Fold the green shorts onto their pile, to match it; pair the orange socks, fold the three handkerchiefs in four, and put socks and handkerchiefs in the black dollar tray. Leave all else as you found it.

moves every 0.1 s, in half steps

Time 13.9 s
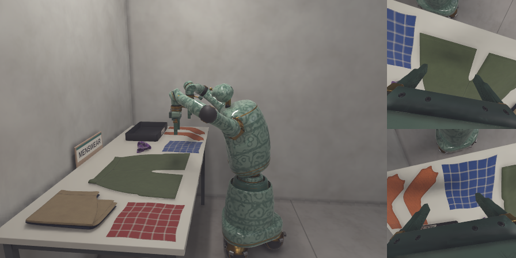C514 R495610772500600501493501400110e522571838 L475612669499600500493500400110e519574614

R502498499 L502498499
L498496496500498500500
L496490491499496503500
L489480481499492507500
L482468469498486510500
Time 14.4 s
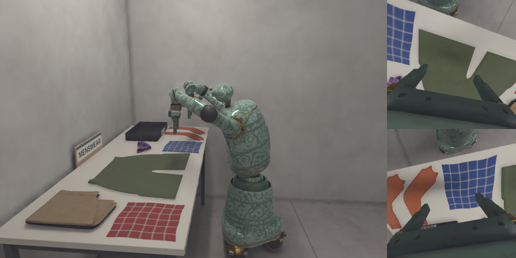C514 R495610772500600501493501400110e522571838 L473609666496600500498500400110e521573614

L476458461497480512500
L473452455495478513500
R501500502 L471450451495478513500e505498498
L471450450496478515500
L469450450496478515500
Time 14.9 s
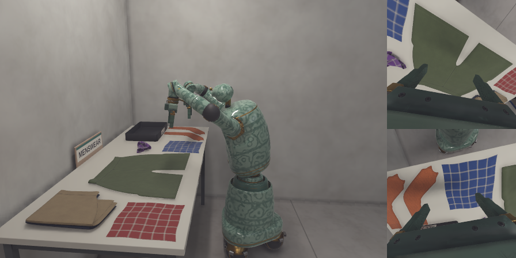C514 R495611773500600501493501400110e522571838 L465597653485599495518498402110e523571613

R502498499 L471448451496478515500
L471448451496478515500
L471450450496478515500
L471450450496478515500
L471448451496478515500
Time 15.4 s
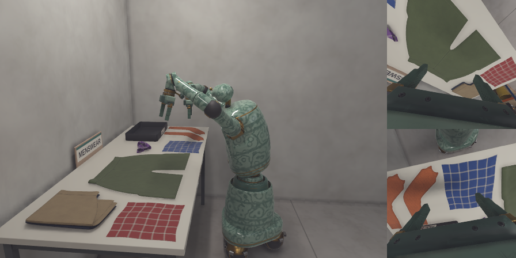C514 R495610772500600501493501400110e522571838 L457584640474596488538499408110e525567615

L472450453496478515500
L474454457495480513500
L481464467496484511500
L487476477497490508500
L494486487
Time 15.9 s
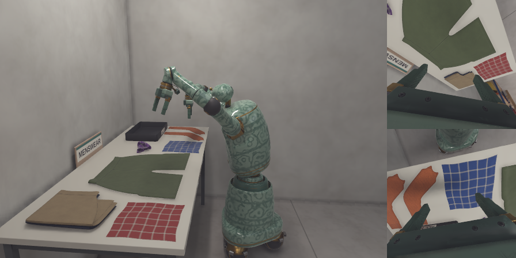C514 R495610772500600501493501400110e522571838 L452575631468593481551500414110e525564618

L500494496499498503500
hold
hold
L500498500
hold
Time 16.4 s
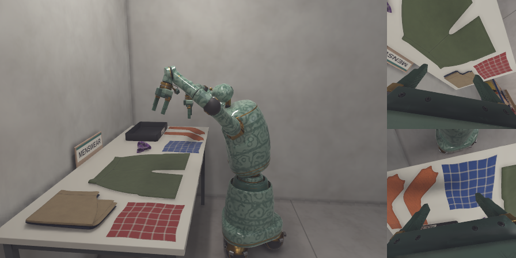C514 R495610772500600501493501400110e522571838 L452574631468593481551500414110e525564618

hold
B501502503
B503505507
B505508511
B507511515
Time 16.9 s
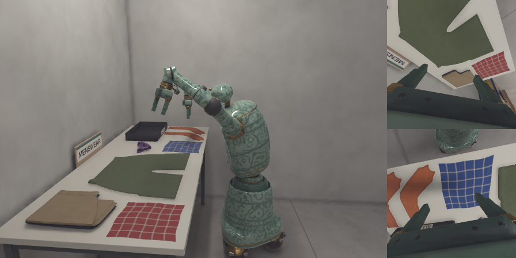C514 R493610768500600501495501400110e519571834 L453574625468593480553500415110e525564615

B509513520
B510516524
B512519528
B514523532
B515525536
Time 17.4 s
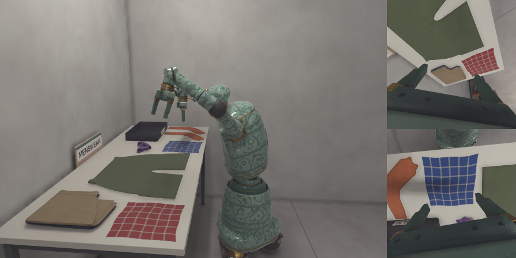C514 R482610747500600501505501400110e503571817 L457574601470593477562500421110e530564599

B516527538
B517528541
B518530543
L502500499 B519532546
B520533547
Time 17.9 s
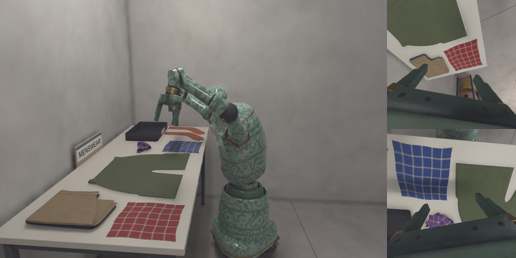C514 R471610712500600501521501402110e481571786 L469574564474593472573500432110e541564574

B520534548
B520534549
B520535550
B520535550
B520534549
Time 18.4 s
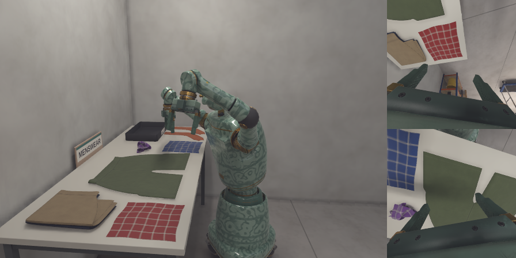C514 R465610670500600501538501408110e461571744 L490574523480593468584500446110e558564547

B520533548
B520533546
B519532544
B518530543
B517528541
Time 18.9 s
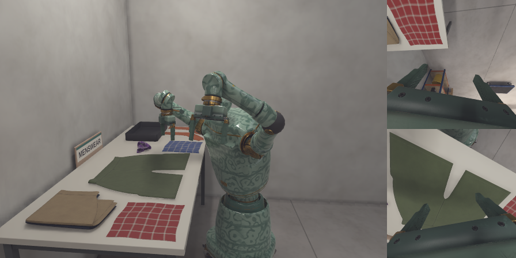C514 R466610631500600501553501415110e450571703 L515574491485593465592500461110e579564525

B516526537
B514523534
B513521531
B511518527
B510516522
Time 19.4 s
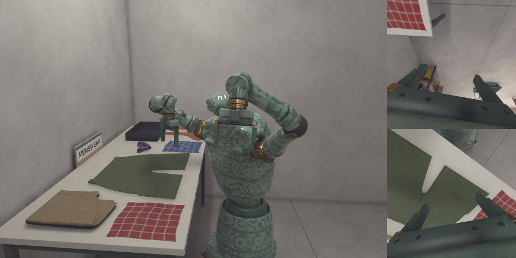C514 R470610604500600501563501422110e446571673 L535575471489593464596500472110e595564512

B508513518
B506510514
B504507510
B503504506
hold
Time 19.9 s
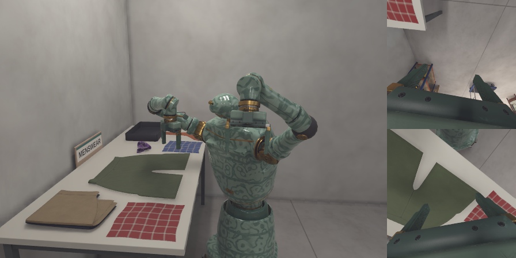C514 R473610595499600501566501425110e445571661 L542574465491593464597500476110e603564507

hold
hold
hold
hold
hold
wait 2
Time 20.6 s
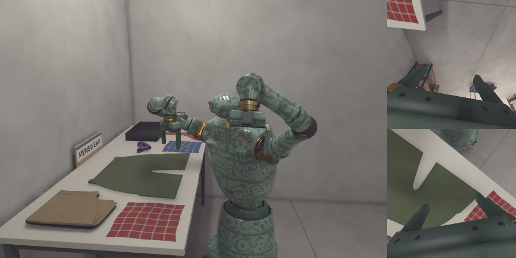C514 R472610595500600501566501425110e445571660 L542574465491593464597500476110e602564507

B501499500
B502499500
B503498500
B504498500
B505497500
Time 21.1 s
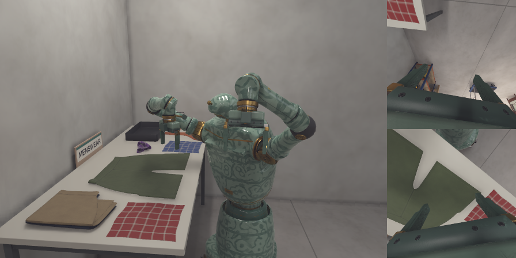C514 R471610595500600501566501425110e444571660 L541574464491593463597500476110e601564507

B506496500
B507496500
B508496500
B508495500
B508495500
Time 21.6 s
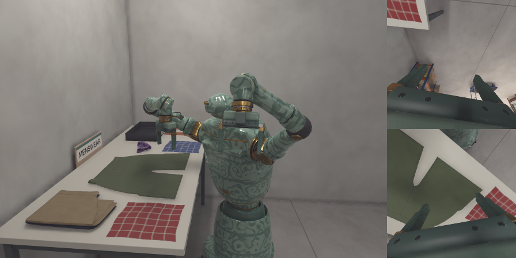C514 R466610594500600501566501425110e439571659 L536574464491593464597500476110e597564506

B509495500
B509494500
B509494500
B509494500
B509495499
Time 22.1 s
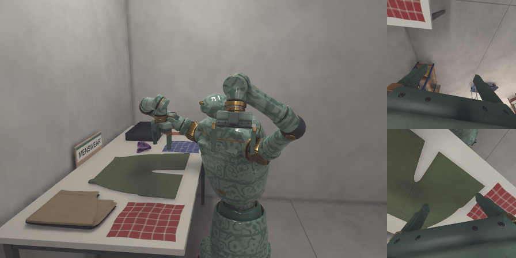C514 R461610594500600501566501425110e434571659 L530574463491593463597500476110e591564505

B509495500
B509495500
B508495500
B507495500
B507496500
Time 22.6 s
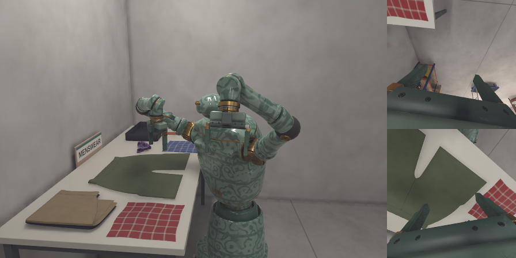C514 R456610593500600501566501425110e429571658 L526574462491593464597500476110e586564504

B506496500
B505497500
B504498500
B503498500
hold
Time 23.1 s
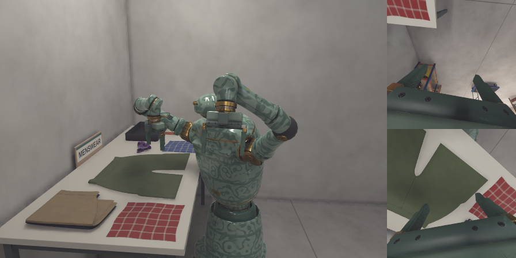C514 R453610592500600501566501425110e426571657 L523574461491593464597500476110e583564504

B501499500
hold
hold
hold
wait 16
R498500501500502500500 L499500503500502500500
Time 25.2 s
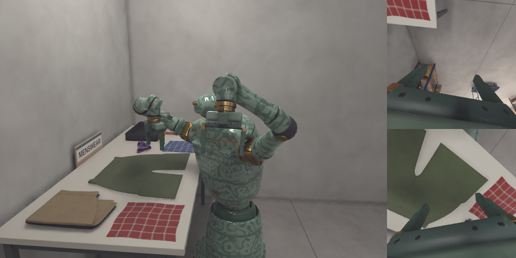C514 R453610592500600501566501424110e426571657 L523574462491593464597500476110e583564504

R496500502500504500500 L494502507500504500500
R492500501501506502500 L491504513500508500500
R485500500499510503497 L487506519502512499497
R480502500499514503500 L480510524501518497500
R475504503499518503500 L472514530501522497500
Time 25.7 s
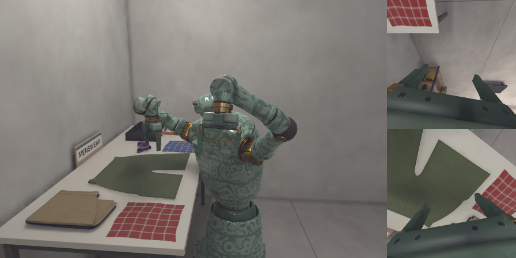C514 R449611592498600501558502419107e426571658 L519576466488593465594499465107e583565503

R468506501499520503500 L466518537501528497500
R465506500500524504495 L464520542502532499495
R463506501500526504500 L462522546504534498500
R461506502500528504500 L460522547503536497500
R460508503498528505500 L459522549503536497500
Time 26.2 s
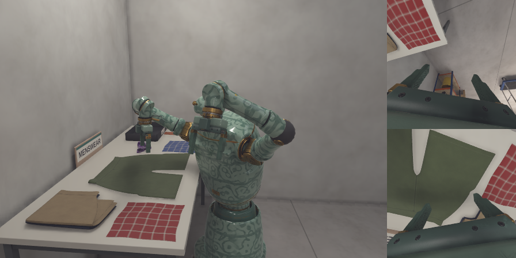C514 R439613592495600501538503407102e425573660 L508582477480594471579498439102e580567501

R460508503498528505495 L459524549504536498495
R461508502500528504500 L461524549504536498500
R463508501500530504500 L464524547501536497500
R461510502499530507500 L464524547501536497500
R461510502499528507495 L465526549504536498495
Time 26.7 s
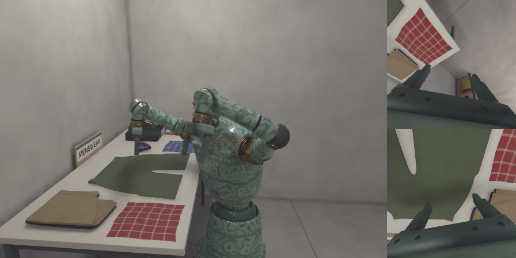C514 R429616592491600502512503401092e424575662 L498589490475595480555497416092e575570499

R461510502500528504500 L467526548504536498500
R463510501500528504500 L468526545503536497500
R464510503498528505500 L470524546503538497500
R464510503498528505495 L472526545504538498495
R465510505500528504500 L472526545502536499500
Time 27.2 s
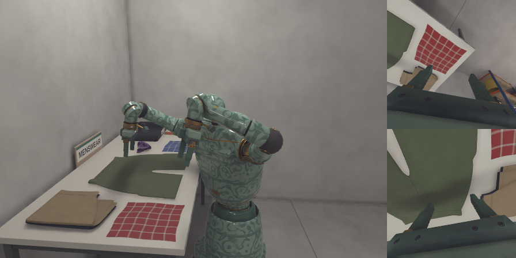C514 R419618593488599504486502401087e423576662 L489596502472596492523498403087e569574497

R464510503501528506500 L474526545501536497500
R465510505499528507500 L477526546503536497500
R467510504498528505495 L479526545503536497495
R467512504500528504500 L479526545504536498500
R467512504500528504500 L480528544504536498500e469526494
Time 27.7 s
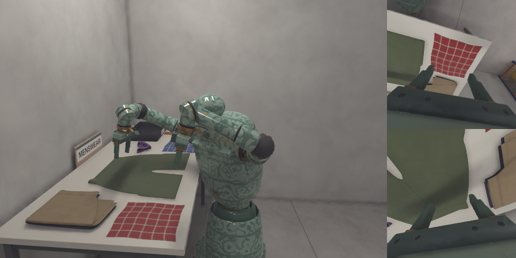C514 R409622593485599508460501408082e422578661 L483603513474596502490500400082e561579496

R467512504500528504500 L482528543503536501500e470530492
R468512506502528504496 L482526543503536503496
R468512506503530503500 L482526543503536503500
R470512507503530503500 L484526542503536503500
R470514507506528504500 L484528542503536503500
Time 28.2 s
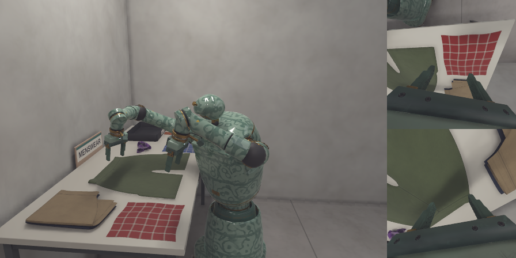C514 R401625595485598514437502422078e421580659 L478611524475596513458502409078e554587495

R470514507506528504495 L484528542503536503495
R469514505503528503500 L484530542506536504500
R470514507502528504500 L486528542506536504500
R472514506503528503500 L488528541503536503500
R472514506503528503496 L488528541503536503496
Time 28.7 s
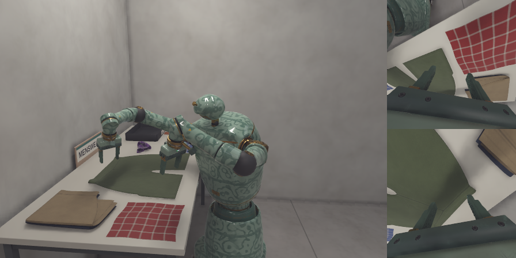C514 R393629596488597521419503441069e421582654 L473619535479595525430503428069e546595495

R472516506503528503500 L488530541503536503500
R472518506504528505500 L489530540503536503500
R472516506504530505500 L489530540504536505500
R475516507503530503495 L491530539504536505495
R475518507503528503500 L491532539503536503500
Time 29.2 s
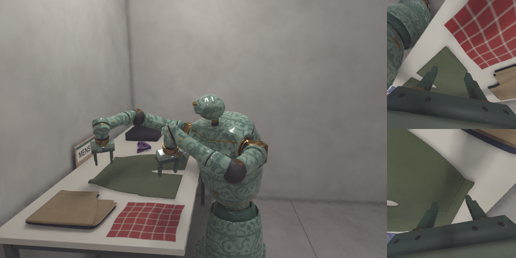C514 R385634597492596527406503465064e420584648 L470627546486593534411503455064e538604497

R475518507503528503500 L493530538503536503500
R475518507503528503500 L495530537503536503500e469540518
R475518507503528503496 L494530536505534502496
R476518506504528505500 L496530535503534503500
R478516505503526503500 L497530532503532503500
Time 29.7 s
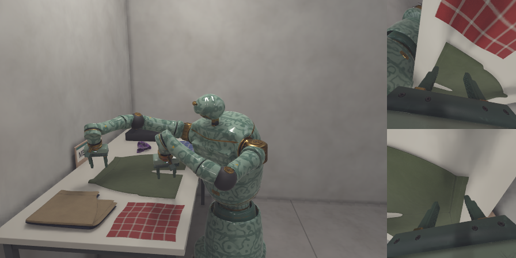C514 R378640599498595532400501491060e420588642 L468636555496592540401502487060e530613502

R482514504503522503500 L499526527503528503500
R485512505503518503500 L500520524503524503500
R489510505503514503500 L500516520502520504500
R491506504501512502497 L500512515501514502497
R494504501501508502500 L502508510500510500500
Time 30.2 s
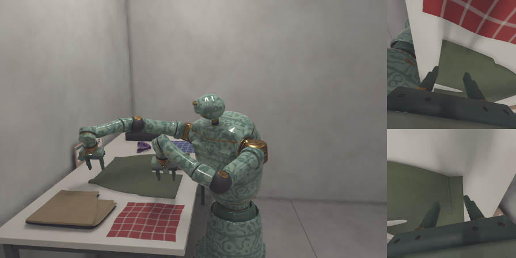C514 R375643599502594534400500506057e421592636 L468641560502591542400500505057e525618506

R496502502 L502504505500506500500
R498500501500502500500 L502502504
hold
hold
hold
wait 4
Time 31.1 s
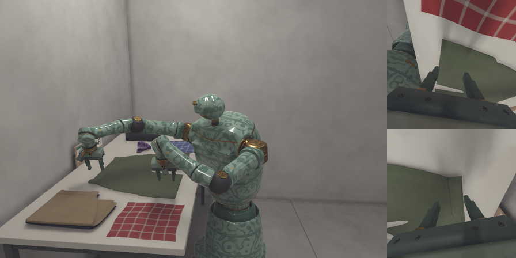C514 R374643599502594534400500507057e421593634 L468642561503591542400500507057e525619506

R503496503
L503498501
hold
hold
hold
R502504499 L500504500
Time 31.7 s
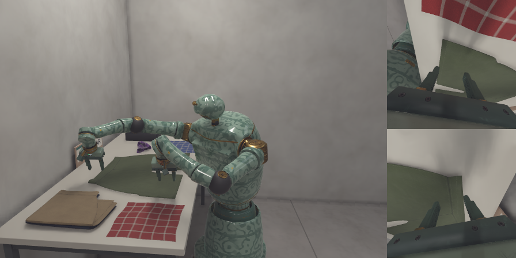C514 R374643599502594534400500507057e421592635 L468642561503591542400500507057e525619506

R504512498 L499512498
R504522498 L498524496498500501500
R506532499503500501500 L498534496
R508538499 L498540495496500502500
R507540497502500499500 L498544495496500500500
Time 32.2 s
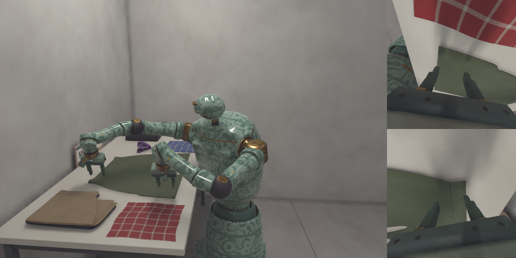C514 R375651599502593536400500507057e420596635 L467650559502592540400500507057e526624507

R507538497502500499500 L498542495496500500500
R505536498 L498538495496500502500
R506526499502500499500 L500528496
R504516500 L501518497498500501500
R503508501 L500508500
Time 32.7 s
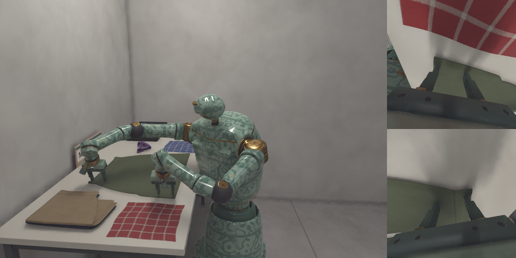C514 R377658598503593537400500507057e420600634 L467658558502592538400500507057e527629507

L500502500
Le498506505
hold
hold
hold
R500500500 L501502502
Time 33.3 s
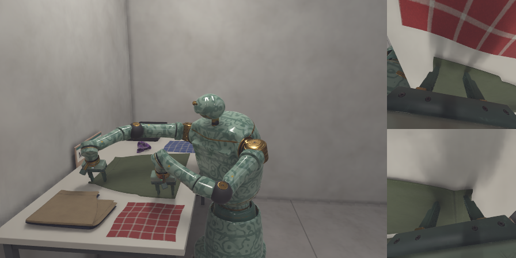C514 R377659598503593537400500507057e420601635 L467658558502593538400500507057e527631508

R500502500 L501502502
R503504501 L501504502
R503504501 L500504500
R501504502 L503504501
R500504500 L503504501
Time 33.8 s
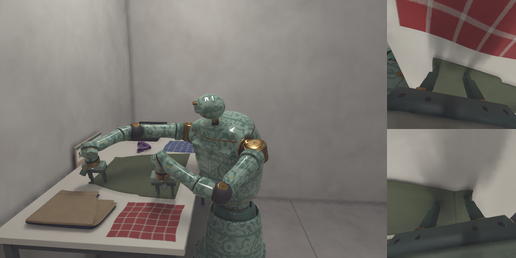C514 R377660598503593537400500507057e420601634 L467660558502593538400500507057e527631508

R500504500 L500506500
R501504502 L500504500
L500502500
hold
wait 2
R500504500500500500500 L501500502
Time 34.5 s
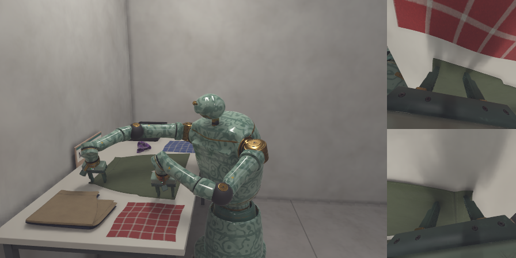C514 R377660598503593537400500507057e420601634 L467661558502593538400500507057e527632508

L501502502
L500504500
L500506500
R501506502 L500506500
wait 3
R503504501500500500491 L498504501498500501491
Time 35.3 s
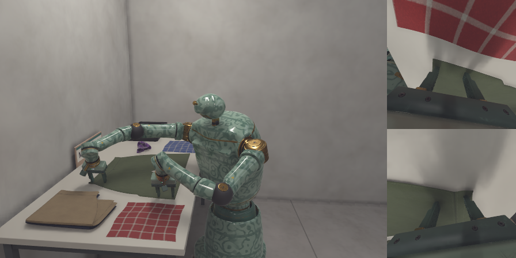C514 R377660598502593537400500507057e420601634 L467661558502592538400500507057e527633508

R504504500 L496504500
R504504500500500500495 L494504501500500500490
R507506501 L494504501500500500495
R509504500499500498492 L494504501500500500490
R509504500 L492504501
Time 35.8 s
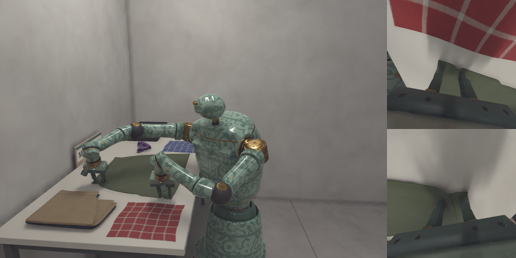C514 R378660598502593537400499508036e420601636 L466661558503593538400500507036e526632509

R506506499500498500495 L492504501500500500495
R508504499 L494504501
R509504500501500497492 L494506501499500503493
R507506501 L491504500
R507506501499500498494 L492504501500500500493
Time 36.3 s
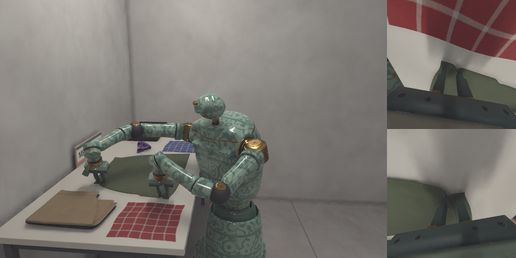C514 R380660598502593537400500507024e419601637 L464661558502593538400499507024e525632510

R509504500 L492506501
R509506500500500500493 L494504501500500500493
R508506499 L494504501
R508506499501500497495 L494506501500500500496
R509506500 L492506501
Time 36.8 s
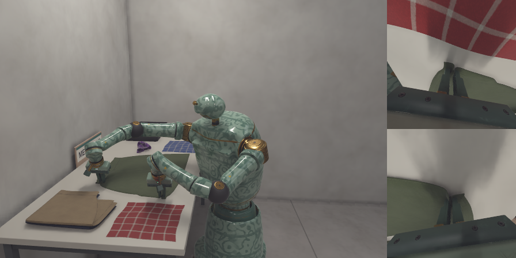C514 R381660598502593537400499507007e419600638 L462661559503592538400500507010e524632511

R507506501 L491504500498500501495
R509506500 L491504500498500501495
L496506500
R504504500 L498506501
hold
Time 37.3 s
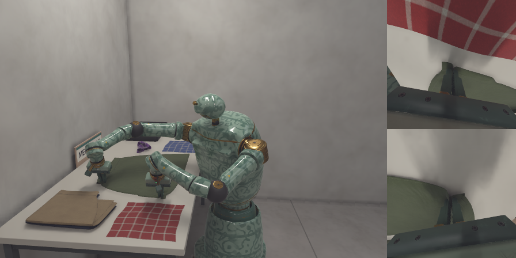C514 R383660598502593537400500507006e419600639 L461661558502593538400500507004e523631512

R503506501 L498506501500500500490
hold
L500504500
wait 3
R503504501 L501502502
R501500502498500501500 L499496503
R501494502497500499500 L501488506498500501500
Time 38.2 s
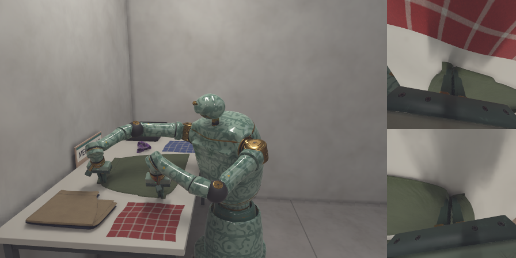C514 R383660598502593537400499507006e419600639 L461661559503593538400500507003e522631512

R502488504496500500500 L501478508496500500500
R502480504496500500500 L503468512496500500500
R502474505496500500500 L502462514494500501500
R501472506494500501500 L503458516494500501500
R501470508493500499495 L504454518494500501500
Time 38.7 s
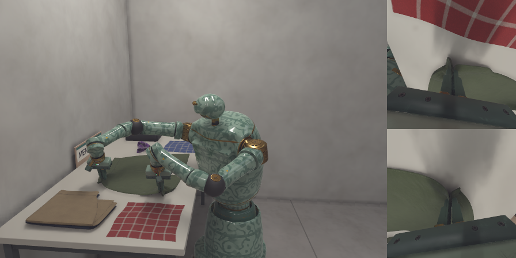C514 R383655599502594533400500507006e418597643 L461653562502594533400500507003e520623512

R501470508492498501500 L503454521491500500500
R501474508489498505500 L504456523489500500500
R500474509488500508500 L503456525489500500500
R498476510488500508500 L503456525489500500500
R498476510488498508500 L503458525489500500500
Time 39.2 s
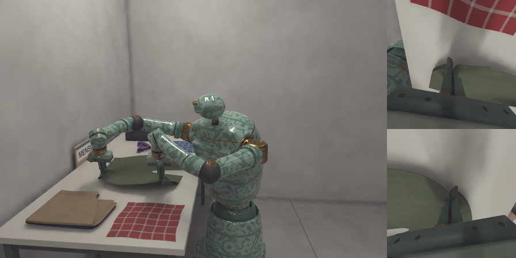C514 R383648601498597524400496507004e418594652 L461641568502597524400500507003e515610515

R499476512489498509500 L503458525487500501500
R499476513489500509500 L502458528487500501500
R499478513488500508500 L502458530487500501500
R499480513488498508500 L502460530487498501500
R500480515489498509500 L502460530487498501500e484456533
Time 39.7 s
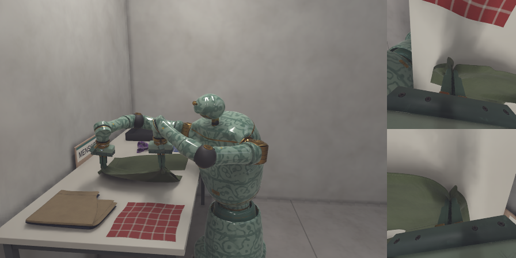C514 R382642604490599513401489506004e418593663 L461630575501599513400500507003e511596521

R498482516491500509500 L501464530489500500500
R498484516492500506500 L500468529491500500500
R499488513492500506500 L502474523491500500500
R500490511494500505500 L503478521494500501500
R501494506 L501484513496500502500
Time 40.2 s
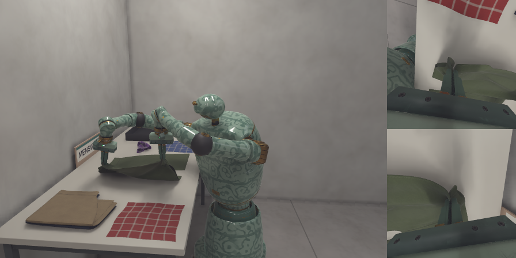C514 R382639608484599506402484507004e419593672 L461622582500600505400500507003e509587530

R502496504498498501500 L501492508498500501500
L502496504
R501496502499500503500
hold
hold
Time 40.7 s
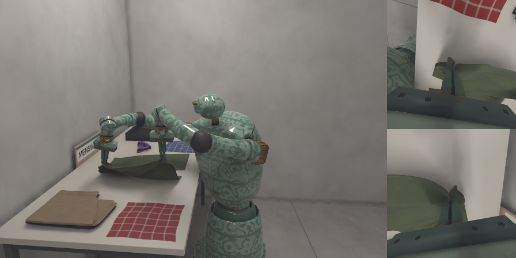C514 R382638609483598505402483507004e419593673 L461621583500600504400500507003e508585531

hold
B497497500
B491492500
B484486500
R502498504 B477480500
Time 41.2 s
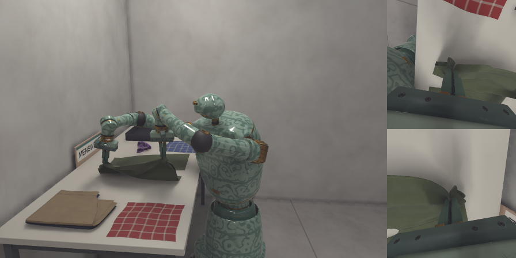C514 R382638613483598505402483507004e419593677 L462621587500600504400500507003e509585535

B471474500
B466470500
B463467500
B460466500
B459465500
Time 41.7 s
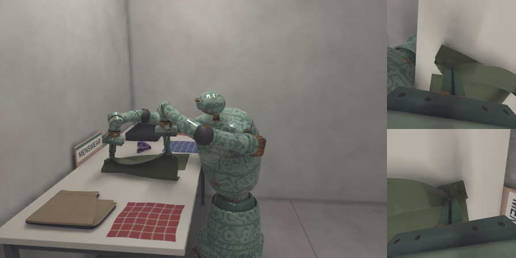C514 R385638637483598505402483507004e423593701 L465621612500600504400500507003e512585559

B460465500
B462466500
B465469500
B469472500
B474477499
